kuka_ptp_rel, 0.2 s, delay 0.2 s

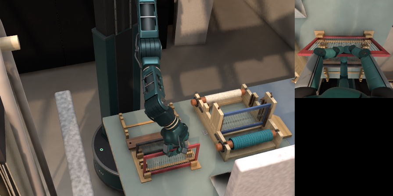R joints 37 50 39 39 -78 103, 575 -286 131, 1 1 -100, -81 -58 -1, 4, tips 0 -8 149, 6 3 151, -14 8 152. Torso joints 778. Base. Camera 1128 -937 1238, -53 49 -70, 67 75 2

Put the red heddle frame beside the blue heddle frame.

PTP_REL {A1 0.00, A2 -0.56, A3 4.17, A4 -0.41, A5 -2.80, A6 2.30}
GRIP(0.0)
